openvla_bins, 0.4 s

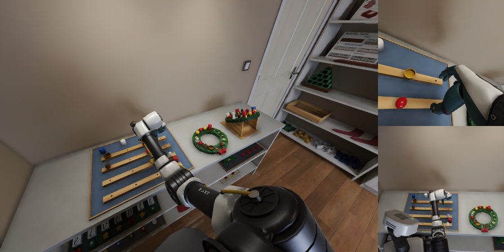R -197 65 792, -1 78 62, -14 -62 78, 70, tips 15 4 124, 24 89 126, 6 90 125, -10 40 66, -21 39 60. Base. Camera 1473, 2 -78 -62

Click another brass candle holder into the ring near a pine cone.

69 129 134 128 95 103 188 128 128 128 128 128 128 128 128 128 128 128 128 128 128 128 128 128 128
